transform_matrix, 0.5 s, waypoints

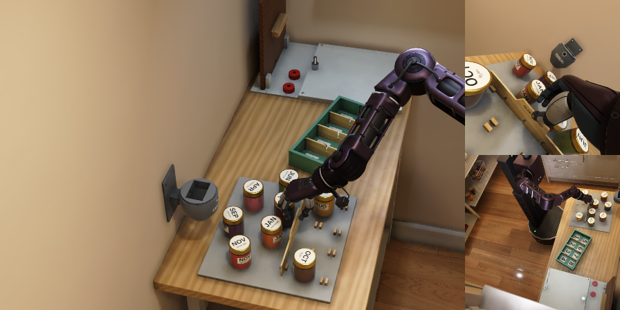R 532 -26 95, 12 2 -99, 92 37 12, 17, tips 13 24 105, 17 54 105, 3 54 105, -11 55 102, -24 56 92. Base. Camera 37 1151 1417, 37 -66 -66, -89 -45 -4
matrix: -0.373 0.920 0.120 0.532 0.928 0.373 0.020 -0.026 -0.026 0.119 -0.993 0.095; gripper: 0.017; thumb: 0.013 0.024 0.105; index: 0.017 0.054 0.105; middle: 0.003 0.054 0.105; ring: -0.011 0.055 0.102; little: -0.024 0.056 0.092
base: 0.000 0.000 0.000

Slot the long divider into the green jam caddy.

matrix: -0.373 0.921 0.110 0.533 0.928 0.373 0.020 -0.025 -0.023 0.109 -0.994 0.071; gripper: 0.001; thumb: 0.013 0.034 0.105; index: 0.017 0.048 0.105; middle: 0.003 0.044 0.105; ring: -0.011 0.043 0.102; little: -0.024 0.044 0.092
